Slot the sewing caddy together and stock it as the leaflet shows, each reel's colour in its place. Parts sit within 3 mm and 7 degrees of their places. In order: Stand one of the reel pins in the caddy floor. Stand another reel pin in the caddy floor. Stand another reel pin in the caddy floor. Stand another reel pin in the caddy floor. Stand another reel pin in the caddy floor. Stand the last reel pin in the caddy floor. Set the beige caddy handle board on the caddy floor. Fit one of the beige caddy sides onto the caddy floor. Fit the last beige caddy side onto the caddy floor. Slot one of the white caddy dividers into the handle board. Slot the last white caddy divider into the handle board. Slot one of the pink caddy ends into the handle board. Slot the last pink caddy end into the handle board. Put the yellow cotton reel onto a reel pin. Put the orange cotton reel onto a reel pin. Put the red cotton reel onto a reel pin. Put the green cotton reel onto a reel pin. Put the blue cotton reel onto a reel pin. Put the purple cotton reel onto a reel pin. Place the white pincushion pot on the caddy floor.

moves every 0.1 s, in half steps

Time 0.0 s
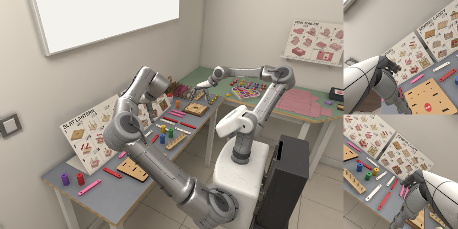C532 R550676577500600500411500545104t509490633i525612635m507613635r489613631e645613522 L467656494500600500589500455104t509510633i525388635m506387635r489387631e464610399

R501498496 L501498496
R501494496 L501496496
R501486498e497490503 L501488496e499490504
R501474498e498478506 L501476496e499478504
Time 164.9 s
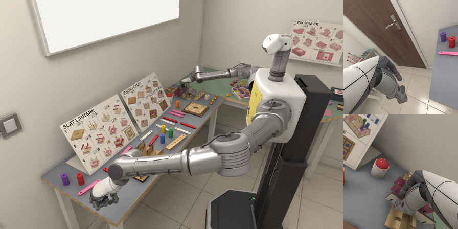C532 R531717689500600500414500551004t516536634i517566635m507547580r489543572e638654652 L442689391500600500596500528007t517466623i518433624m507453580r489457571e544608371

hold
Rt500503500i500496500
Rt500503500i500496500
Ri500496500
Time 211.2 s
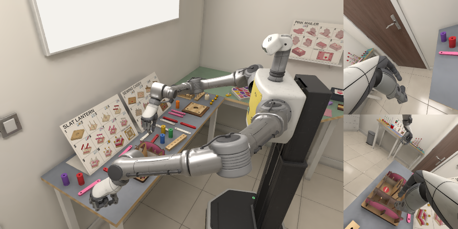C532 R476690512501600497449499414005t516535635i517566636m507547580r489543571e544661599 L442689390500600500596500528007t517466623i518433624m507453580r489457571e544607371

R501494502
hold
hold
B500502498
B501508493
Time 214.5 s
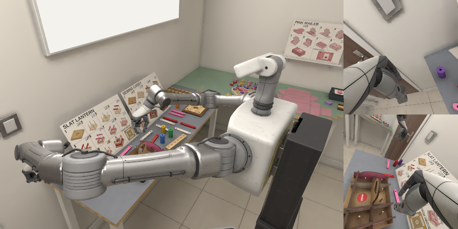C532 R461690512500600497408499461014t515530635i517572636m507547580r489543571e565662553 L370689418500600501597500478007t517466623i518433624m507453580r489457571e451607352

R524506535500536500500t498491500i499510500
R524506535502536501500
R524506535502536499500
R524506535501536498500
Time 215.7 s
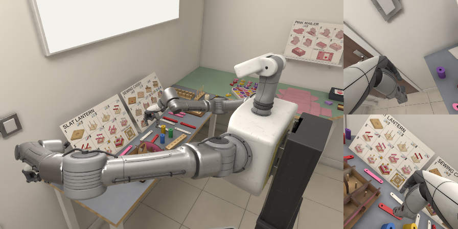C532 R475695536499600498409500541028t514521635i516581636m507547580r489543571e579673554 L370689418500600501597500478007t517466623i518433624m507453580r489457571e451607352

R524506535500536500500
R524508535502536499500
R522508535502536499500
R522508533501536498500
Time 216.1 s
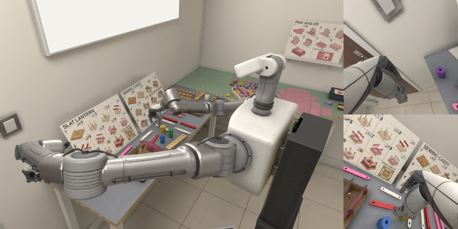C532 R480697544499600499424500564028t514521635i516581636m507547580r489543571e581676553 L370689418500600501597500478007t517466623i518433624m507453580r489457571e451607352

R522508533501536498500e499506496
R524510535502536499500e499504498
R524510535502536499500
R522510533501536498500
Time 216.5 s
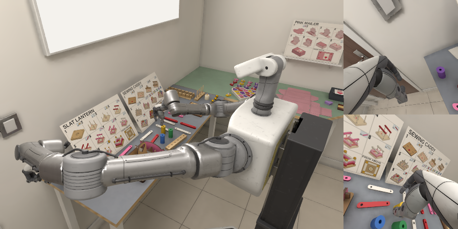C532 R484699550499600499441500581028t514521635i516581636m507547580r489543571e581678552 L370689418500600501597500478007t517466623i518433624m507453580r489457571e451608352

R522510533501536498500
R522512535502534499500
R522514535502534501500
R521516530500534500500
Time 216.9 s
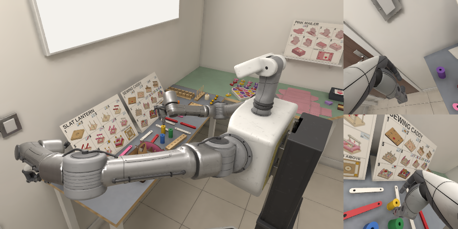C532 R488702558500600500465500594028t514521635i516582636m507547580r489543571e581681550 L370689418500600501597500478007t517466623i518433624m507453580r489457571e451608352

R517516521501528498500
R511512513502520499500
R506506508502510501500
R504502501500504500500
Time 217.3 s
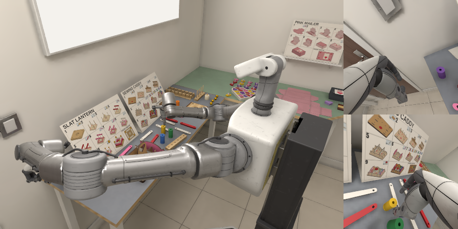C532 R491705562500600500483500599028t514521635i516582636m507547580r489543571e580682548 L370689418500600501597500478007t517466623i518433624m507453580r489457571e451608352

hold
hold
R501522502e502500499
R501546502e509510496
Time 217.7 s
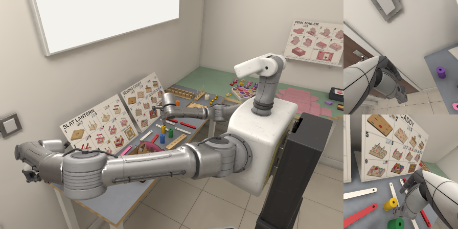C532 R491706562500600500484500599028t514521635i516582636m507547580r489543571e580683548 L370689418500600501597500478007t517466623i518433624m507453580r489457571e451607352

R501552502
R504544501
R504524499502498501500
R502506499
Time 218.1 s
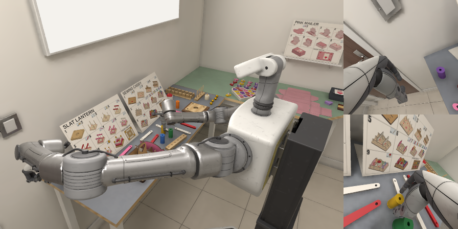C532 R491717562500600500483500599028t514521635i516582636m507547580r489543571e582686547 L370689418500600501597500478007t517466623i518433624m507453580r489457571e451608352

hold
hold
Rt501507500i500495500
Rt501508500i500493500
Rt501507500i500493500
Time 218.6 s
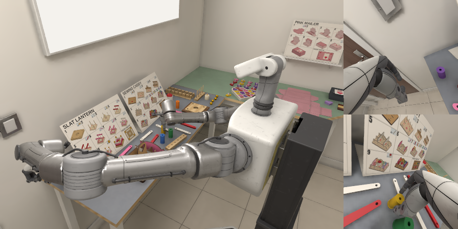C532 R491717562500600500483500599020t514526635i516578636m507547580r489543571e582686547 L370689418500600501597500478007t517466623i518433624m507453580r489457571e451608352

Rt501506500i500493500
Rt501505500i500493500
Rt501505500i501493500
Rt501512496i502487496m500500499r500501499
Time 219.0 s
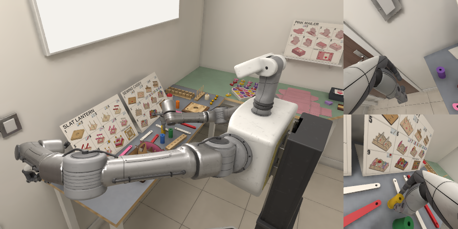C532 R491717562500600500483500599014t515530635i516572637m507547580r489543571e582686547 L370689418500600501597500478007t517466623i518433624m507453580r489457571e451608352

Rt502524491i504475490m500500496r500500497
Rt504534486i506467485r500500497
Rt504534486m500500497r500500497
R502486501t504534486m500500497r500500497
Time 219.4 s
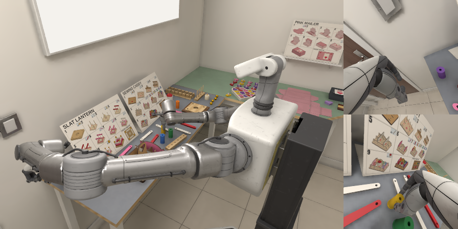C532 R491717562500600500483500599011t515531634i516570635m507547576r489543568e582686547 L370689418500600501597500478007t517466623i518433624m507453580r489457571e451608352

R502466501t504534486m500500497r500500497
R502452501t504533486m500500497r500501497
R502446499t503533487m500500497r500501497
R504456501t503533487m500500497r500501497
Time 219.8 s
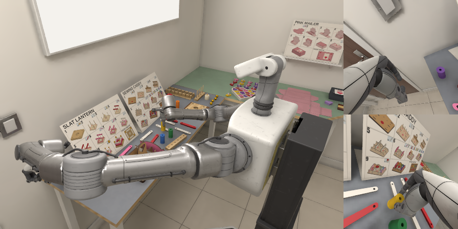C532 R491709562500600500483500599011t515531634i516570635m507548573r489544565e580683548 L370689418500600501597500478007t517466623i518433624m507453580r489457571e451608352

R504478501t503533486m500500497r500501497
Rt504534486m500500497
Rt504534486m500501498r500501498
Rt503533486m500501498r500502499
Rt507533487r500498504
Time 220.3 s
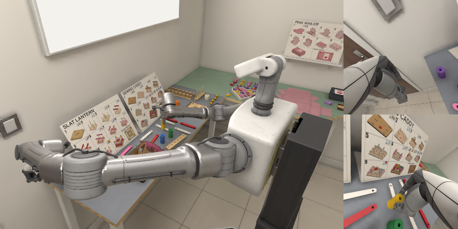C532 R491705562500600500483500599012t515531634i516570635m507549568r489546560e579682548 L370689418500600501597500478007t517466623i518433624m507453580r489457571e451608352

Rr500498504
Rr500498503
Rr500497503
hold
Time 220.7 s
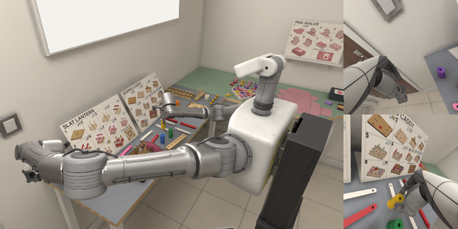C532 R491705562500600500483500599012t515531634i516570635m507549567r489543565e579682548 L370689418500600501597500478007t517466623i518433624m507453580r489457571e451608352

Rr500497502
hold
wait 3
R491490479e483492495
R478482457e464492486
